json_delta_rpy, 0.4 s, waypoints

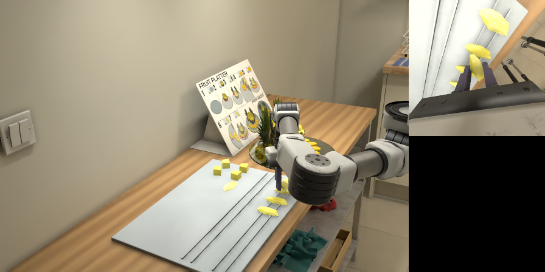R 553 31 56, -3 4 -100, -75 -66 -1, 27. Base. Camera 128 1129 718, 50 -78 -39, -85 -52 -4

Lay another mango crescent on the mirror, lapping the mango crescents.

{"arm": {"position": {"x": -4.4, "y": -102.5, "z": -1.7}, "rotation": {"roll": 0.9, "pitch": 1.1, "yaw": -29.7}, "grip": 0.23}, "base": {"forward": -0.1, "left": 0.1, "turn_left": 0.0}}
